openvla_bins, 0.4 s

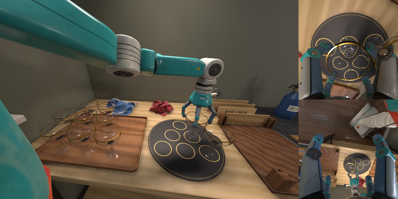R 282 -44 -43, 0 91 42, -74 -28 61, 126, tips 0 -73 123, 72 0 123, 0 72 123, -72 0 123. L 209 83 444, 0 90 43, 89 19 -41, 88, tips 0 53 123, 50 0 123, 0 -49 123, -51 0 123. Head 42 25. Camera 381, 0 -91 -42

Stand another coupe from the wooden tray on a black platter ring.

128 128 128 128 128 128 255 128 128 128 128 128 128 128 128 128 128 128 128 128 128 128 128 128 128 201 128 130 128 132 128 128 128 123 128 125 128 128 128 128
